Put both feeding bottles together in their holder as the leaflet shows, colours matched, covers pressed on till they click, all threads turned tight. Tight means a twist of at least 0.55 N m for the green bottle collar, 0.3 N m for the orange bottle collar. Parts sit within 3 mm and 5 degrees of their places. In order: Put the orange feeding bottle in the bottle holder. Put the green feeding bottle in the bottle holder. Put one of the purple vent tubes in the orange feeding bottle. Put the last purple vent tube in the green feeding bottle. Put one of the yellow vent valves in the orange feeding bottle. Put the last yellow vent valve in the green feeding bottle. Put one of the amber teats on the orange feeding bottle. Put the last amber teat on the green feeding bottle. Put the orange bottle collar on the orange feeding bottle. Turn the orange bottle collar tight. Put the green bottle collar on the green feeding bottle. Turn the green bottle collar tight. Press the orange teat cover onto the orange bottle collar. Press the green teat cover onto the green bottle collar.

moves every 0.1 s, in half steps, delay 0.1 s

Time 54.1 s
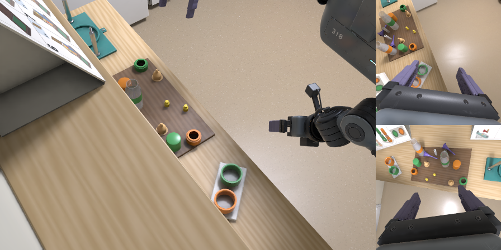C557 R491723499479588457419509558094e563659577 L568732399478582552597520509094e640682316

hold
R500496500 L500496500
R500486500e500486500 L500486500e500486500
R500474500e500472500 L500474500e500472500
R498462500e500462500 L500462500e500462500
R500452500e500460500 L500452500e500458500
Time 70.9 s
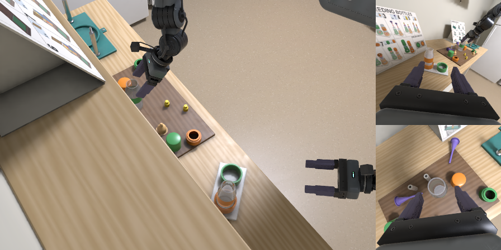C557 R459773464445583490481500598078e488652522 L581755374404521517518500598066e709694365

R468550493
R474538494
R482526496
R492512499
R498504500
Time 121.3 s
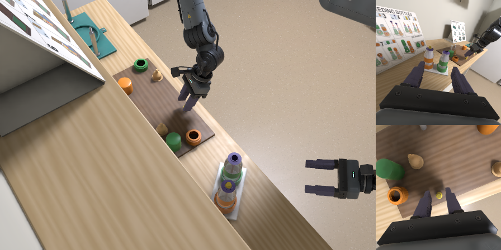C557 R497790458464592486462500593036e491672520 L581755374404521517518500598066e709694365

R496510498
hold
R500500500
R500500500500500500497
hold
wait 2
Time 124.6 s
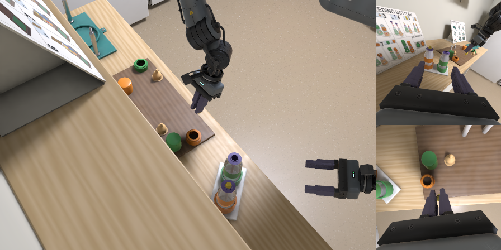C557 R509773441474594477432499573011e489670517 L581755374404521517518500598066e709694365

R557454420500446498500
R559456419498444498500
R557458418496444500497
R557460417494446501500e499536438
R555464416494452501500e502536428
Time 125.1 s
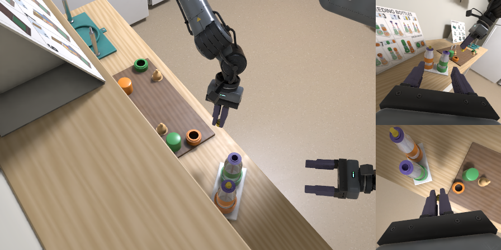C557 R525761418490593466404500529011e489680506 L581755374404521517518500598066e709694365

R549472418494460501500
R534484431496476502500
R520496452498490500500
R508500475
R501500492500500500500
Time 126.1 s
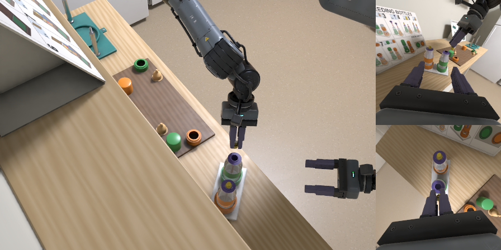C557 R535757397499592461400500503011e491690486 L581755375404521517518500598066e709694365

R499510466
R500518482
R501528494
R500526500
R500518502500500500519
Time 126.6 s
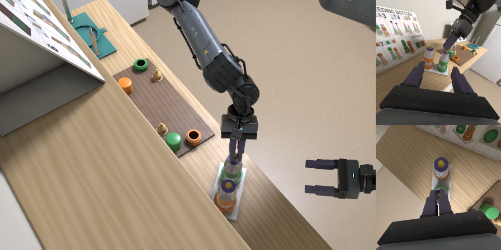C557 R535762391499592461400500504011e494694481 L581755375404521517518500598066e709694365

R500510500
R500504500
hold
hold
hold
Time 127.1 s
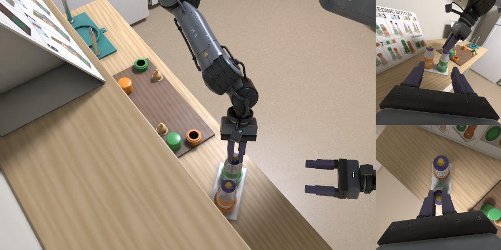C557 R535764391499592461400500503026e494695482 L581755374404521517518500598066e709694365

hold
hold
R497486508
R492474519500502500500
R475480536500510502500
R458494551502516502514
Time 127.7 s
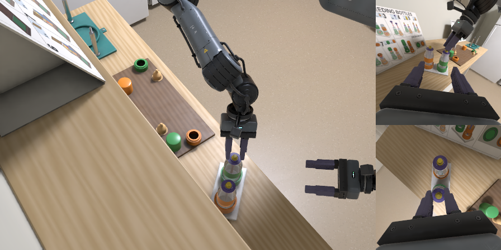C557 R534761393498592461400500504030e493693483 L581755374404521517518500598066e709694365

R451504558502524502500
R447510556500532502500
R447518554500536502500
R447520552498536504500
R450520550498536504500
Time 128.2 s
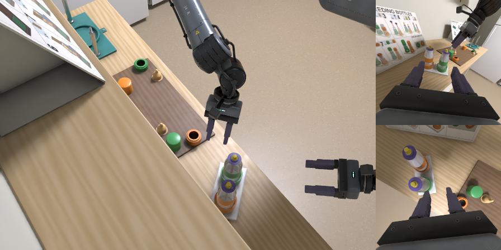C557 R521762408487592463404498529044e490685498 L581755375404521517518500598066e709694365

R450522550498536504500
R448522548496536506500
R448524550494534505500
R448524550494534505500
R448526548494534505500
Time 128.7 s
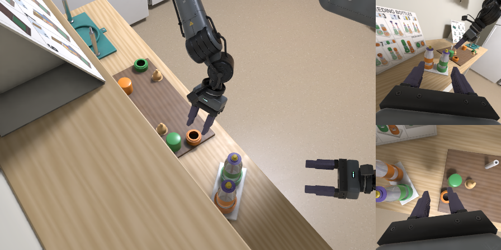C557 R507768421471590467420496560044e489678510 L581755374404521517518500598066e709694365

R448528546492534505500
R448528546490534505500
R444532545490532505500
R444536543492528505500
R451536530494518503500
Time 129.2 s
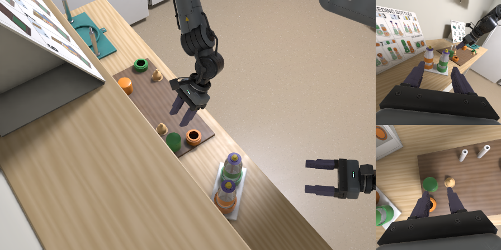C557 R492776434457586472443499582044e490673516 L581755375404521517518500598066e709694365

R467532515496508502500
R483518507
R496504502
hold
hold
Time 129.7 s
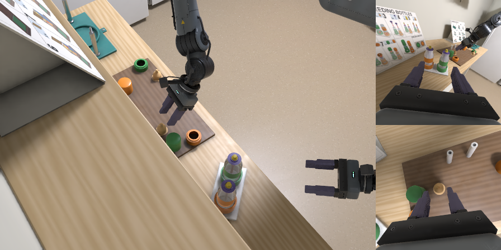C557 R484783439453584473451501587044e491674517 L581755374404521517518500598066e709694365

R491518493
R479536488
R477544486
R477542488
R481534490
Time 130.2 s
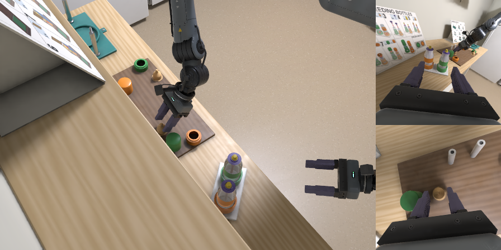C557 R479790437453584473451500587044e492679515 L581755374404521517518500598066e709694365

R487524493
R494512496
hold
hold
R498500500500500500497
hold
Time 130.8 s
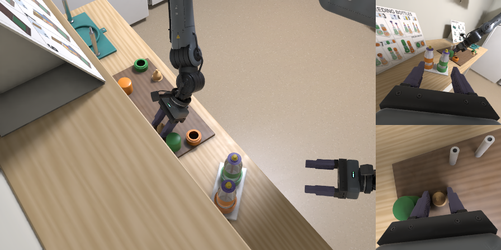C557 R477795435453584473451500587044e493684513 L581755374404521517518500598066e709694365

hold
hold
hold
R500500500500500500497
hold
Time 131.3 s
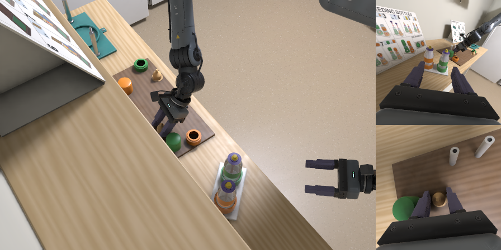C557 R477795435453584473451500587038e493684513 L581755374404521517518500598066e709694365

R500500500500500500497
hold
R500500500500500500497
hold
R500500500500500500497
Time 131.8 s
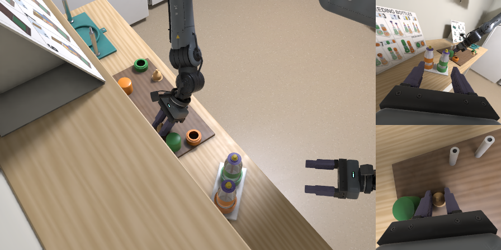C557 R477795435453584473451500587032e493684513 L581755374404521517518500598066e709694365

hold
R500500500500500500497
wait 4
R504480496
R511460491
R526448474502494500500
R548444456502486498500
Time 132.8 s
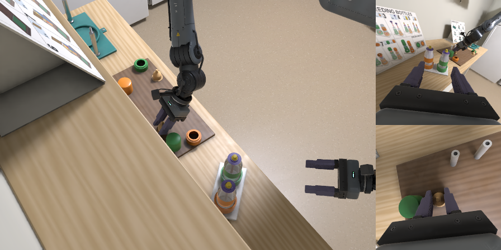C557 R478790434453584473451500587030e492681513 L581755374404521517518500598066e709694365

R561446443502478498500
R565448439502472498500
R568450435502468498500
R570454434502468496500
R572458432500468498500
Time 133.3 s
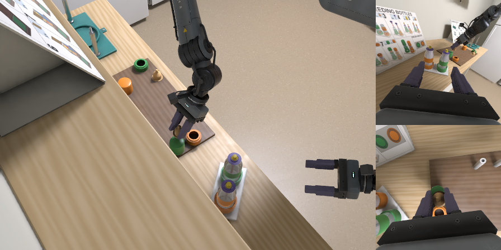C557 R494775419461585465433499574030e491681510 L581755374404521517518500598066e709694365

R570458432500468500500
R572458432500468498500
R570458430498470498500
R570462430496470500500
R570464428496468502500e507526436
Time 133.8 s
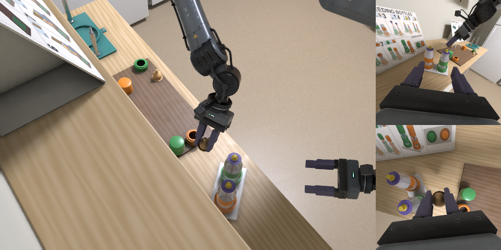C557 R514764400474586455414501551030e492688500 L581755374404521517518500598066e709694365

R566466425498472502500e512530427
R557472424498480502500
R539484439498488500500
R522496456
R506500476
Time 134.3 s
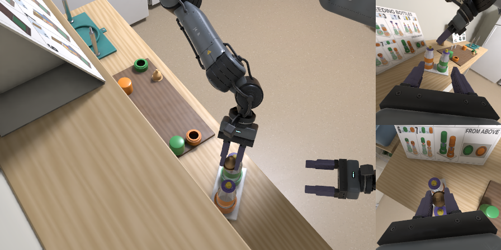C557 R530756381484584448405500530030e496696482 L581755374404521517518500598066e709694365

hold
hold
hold
R496506482
R489510463
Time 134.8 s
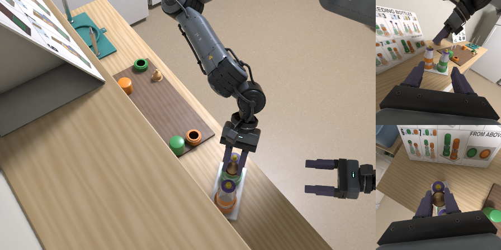C557 R531756378484584448405501530030e497698479 L581755375404521517518500598066e709694365

R487508459
R491510467
R494520481
R499530494
R500528502
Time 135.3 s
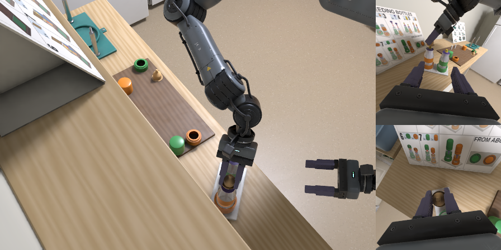C557 R528759369484584448405501530030e498699473 L581755374404521517518500598066e709694365

R500522502500500500518
hold
R502504500
hold
hold
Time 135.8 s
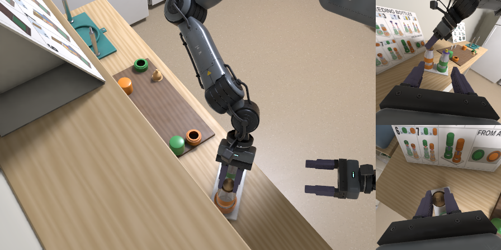C557 R528764369484584448405501530030e499699474 L581755374404521517518500598066e709694365

hold
hold
hold
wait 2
R499486512
R495476530500500500506
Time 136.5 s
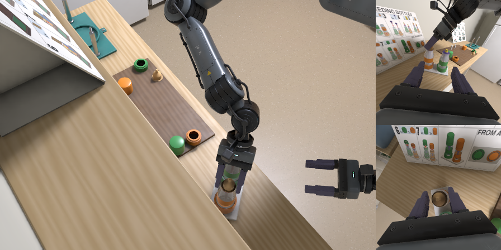C557 R528764369484584448405501530048e499699474 L581755374404521517518500598066e709694365

R485480557502504500500
R473490582502510498500
R466500597504520494500
R461506601507528491500
R462510599507532491500
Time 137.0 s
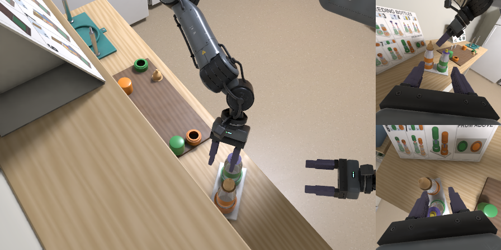C557 R523760387482585451407502538054e494694488 L581755375404521517518500598066e709694365

R460514599509534491500
R460514597509536491500
R460514595509536493500
R460516597506538495500
R460518597506538497500
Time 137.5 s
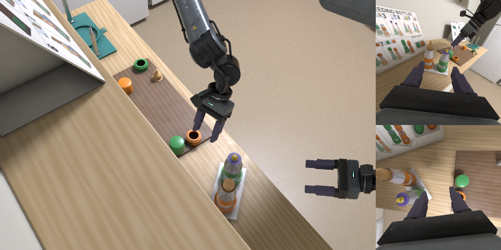C557 R512763414476590464425506566054e490683505 L581755374404521517518500598066e709694365

R460518597506536497500
R460516595504536496500
R460516597504538498500
R460518597504538498500
R458520595504536498500
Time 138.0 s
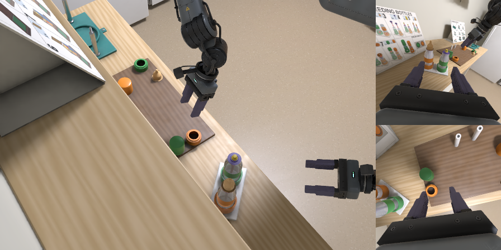C557 R501768441468592479454504589054e488668517 L581755375404521517518500598066e709694365

R458520595504536500500
R460520595504538502500
R460520595504538504500
R456522595502536504500
R456524597502534504500
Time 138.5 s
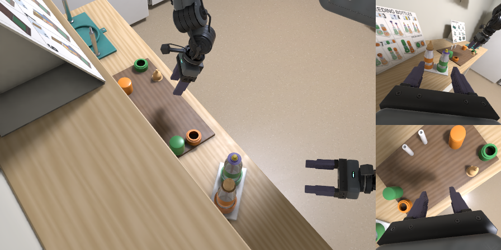C557 R490774467462592495488501599054e488654522 L581755374404521517518500598066e709694365

R456526597502528504500
R456530591502520504500
R464530569500512502500
R474526542
R486514519
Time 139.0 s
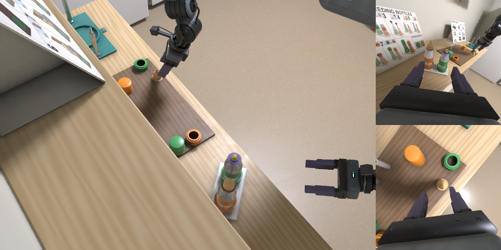C557 R478781492459591504511500599054e488649524 L581755375404521517518500598066e709694365

hold
R500500500
hold
R498504500
R492518501
R486534501
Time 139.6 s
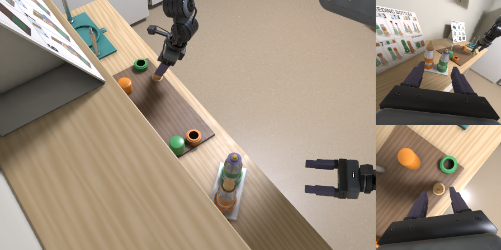C557 R476784494459591504511500599054e488649524 L581755374404521517518500598066e709694365

R484542501
R482542500
R484534501
R490522501
R494510501
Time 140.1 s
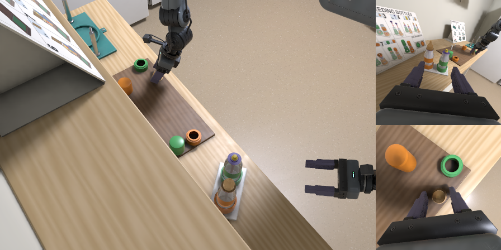C557 R471794494460591504511500599054e490659524 L581755374404521517518500598066e709694365

hold
hold
R500500500502500500497
R500502500
hold
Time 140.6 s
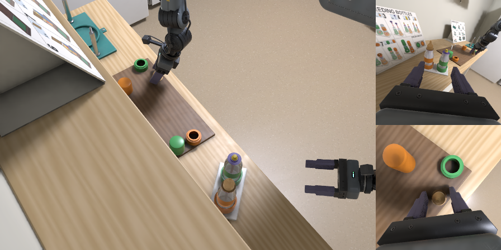C557 R471795495459591505511500599054e490660524 L581755374404521517518500598066e709694365

hold
hold
R500500500500500500497
hold
R500500500500500500497
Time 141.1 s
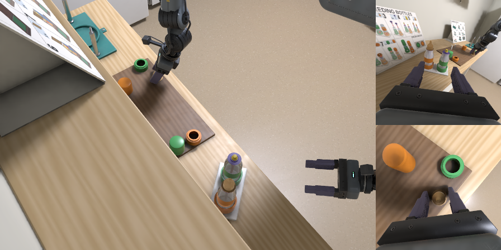C557 R471795495459591505511500599048e490661524 L581755374404521517518500598066e709694365

hold
R500500500500500500497
hold
R500500500500500500497
hold
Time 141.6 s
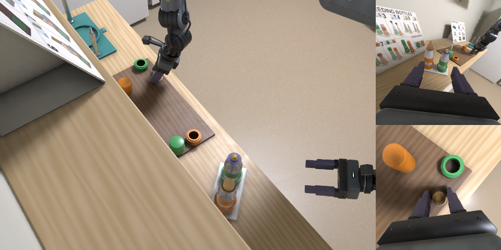C557 R471795495459591505511500599039e490661524 L581755374404521517518500598066e709694365

R500500500500500500497
hold
R500500500500500500497
hold
R500500500500500500497
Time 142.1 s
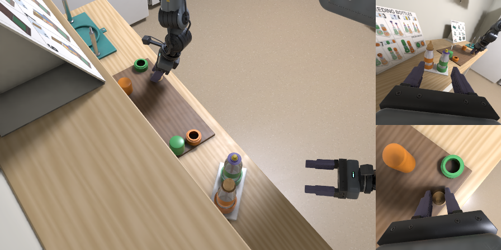C557 R471795494459591505511500599033e490661524 L581755374404521517518500598066e709694365

hold
R500500500500500500497
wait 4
R504480496
R509462487500498500500
R523454462500490498500
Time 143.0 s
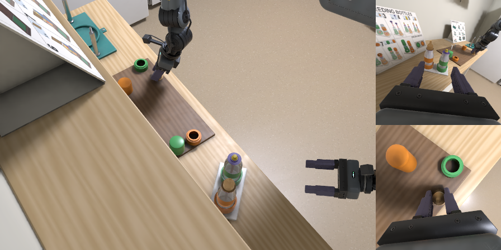C557 R472792494459591505511500599030e490659524 L581755374404521517518500598066e709694365

R541452437502482494500
R553452422505464490500
R557456417505448486500
R559462415505442486500
R560464413505438486500
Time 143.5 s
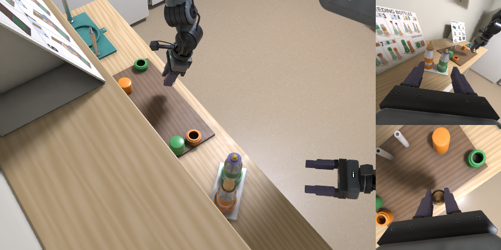C557 R484780475467594496479497598030e488652523 L581755374404521517518500598066e709694365

R562464409503436488500
R562464409501436490500
R562468411499436492500
R562468411497436494500
R562468409494438496500
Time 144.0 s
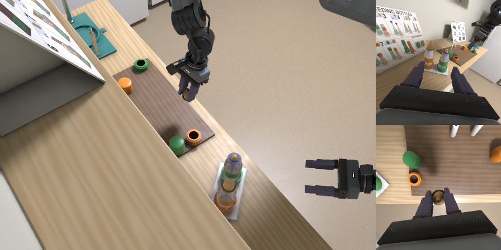C557 R501770450483597482426499567030e488657521 L581755374404521517518500598066e709694365

R562468409492438497500
R562470409490436499500
R562470409488436501500
R562472409488438503500
R562472407486442503500e503556446
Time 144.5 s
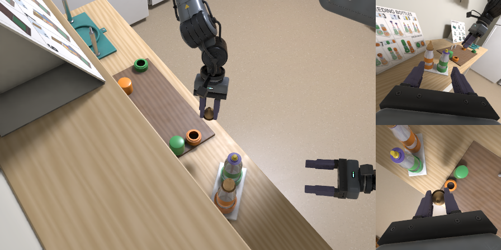C557 R519761425499595468401503512030e488670514 L581755375404521517518500598066e709694365

R560474407486452503500e503554436
R554480412490464503500
R542490427494480501500
R526498448
R512500475500498500500
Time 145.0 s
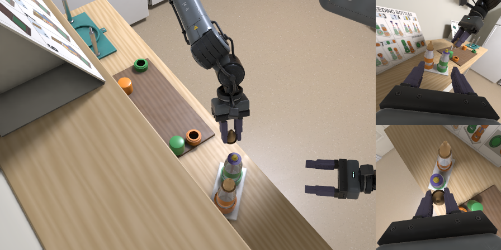C557 R533756402509591460403500478030e490686497 L581755374404521517518500598066e709694365

hold
hold
hold
R504506480
R507510462
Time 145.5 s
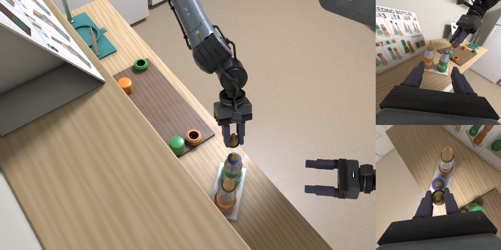C557 R534756400509591460403500477030e491688493 L581755375404521517518500598066e709694365

R510510457
R507512466
R504520482500500502500
R500530496
R502528500
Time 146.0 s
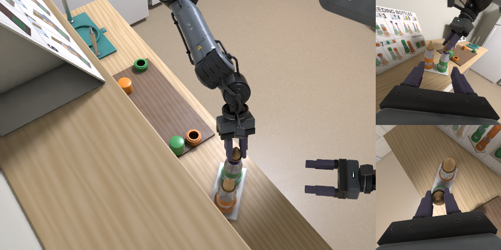C557 R535761392509591460403499477030e493694485 L581755374404521517518500598066e709694365

R500520500500500500518
R500510500
R500504500
hold
hold
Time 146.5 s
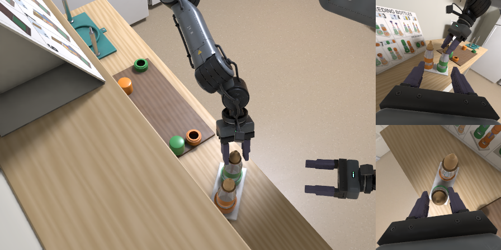C557 R535765392509591460403499477048e495695486 L581755375404521517518500598066e709694365

hold
R495486510500502500500 L480514496
R490474521 L456528494
R473480538506506499500 L434540492500498500500
R462498551514514497526 L427552488
R455516560518520496500 L423558487498496498500
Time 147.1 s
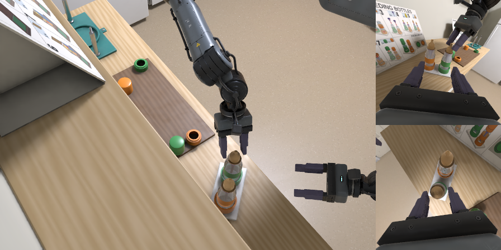C557 R533761396508592462402500480048e492692489 L572761373404521517517500599066e701700365

R450528564522524496500 L421556487498496496500
R448536564524526498500 L421552489
R449538560524528498500 L425546490500496496500
R451542560524528500500 L440534497
R451546560524528502500 L458520502
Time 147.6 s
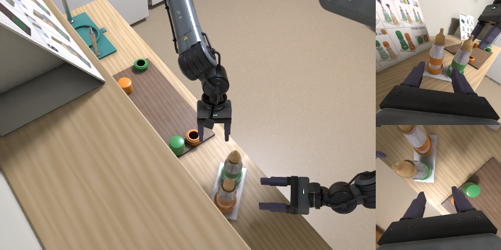C557 R519769413504598480400505503072e490687495 L551776370404523514515500599066e677711369

R455552558524526502500 L480510500
R457554553522524502500 L494502499
R469550538514516503500
R482542523506508502500
R491524509
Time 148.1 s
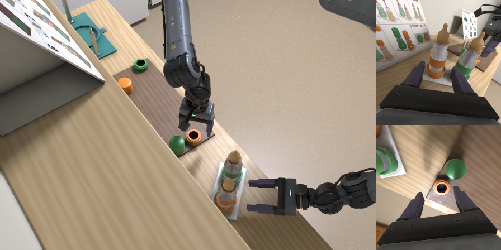C557 R507783427500600499404501526074e491688496 L545778370404524514514500599066e671713371

R498508502
R500500500500500500500
hold
L498502500
L480506500
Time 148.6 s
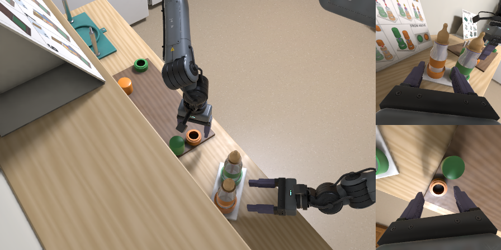C557 R506786429500600500404500528074e492689496 L545779370404524514514500599066e671713371

R500502498 L462510503
R498516500 L447512506
R500532502 L445514507498500500500
R500540502 L449512508
R500538500 L455510506
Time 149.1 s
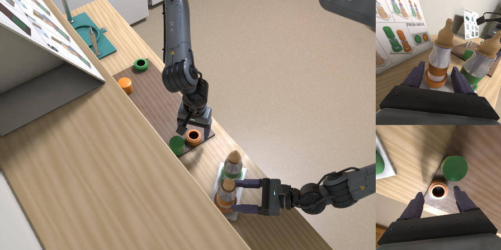C557 R506790429500600500404500528074e492691496 L533782371404524514514500599066e659714374

R500530500 L466508503
R500522500 L476506502
R500512500 L488504501
hold
hold
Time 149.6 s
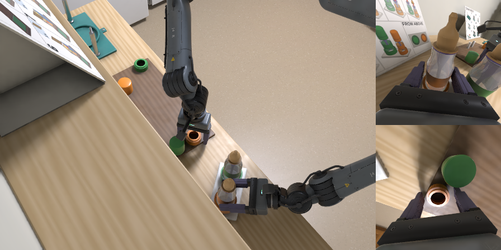C557 R506797429500600500404500528074e494694495 L526783372404524514514500599066e649715378

R500500500500500500460 L502500500500500500460
R500500500500500500460 L500500500500500500460
R500500500500500500460 L500500500500500500460
hold
R500500500500500500460 L500500500500500500460
R500500500500500500460 L500502500500500500490
R500500500500500500490 L500502500500500500490
